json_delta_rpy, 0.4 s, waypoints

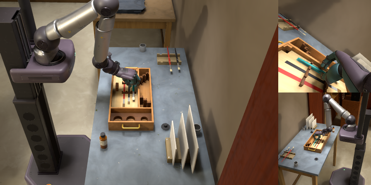R 459 39 78, 29 1 -96, 96 -2 29, 15, tips 14 29 124, 23 58 125, 6 59 125, -10 42 56, -21 42 51. Base. Camera 446 -1165 1108, 3 74 -67, 100 -2 2

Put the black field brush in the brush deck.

{"arm": {"position": {"x": 3.5, "y": 3.8, "z": 7.2}, "grip": 0.17, "thumb": {"thumb_x": -0.2, "thumb_y": -0.1, "thumb_z": 0.0}, "index": {"index_x": 0.0, "index_y": 3.5, "index_z": 0.0}, "middle": {"middle_x": 0.0, "middle_y": 3.5, "middle_z": 0.0}, "ring": {"ring_x": -0.1, "ring_y": -0.9, "ring_z": 3.4}, "little": {"little_x": 0.3, "little_y": -1.0, "little_z": 3.0}}, "base": {"forward": 0.0, "left": 0.1, "turn_left": 0.0}}
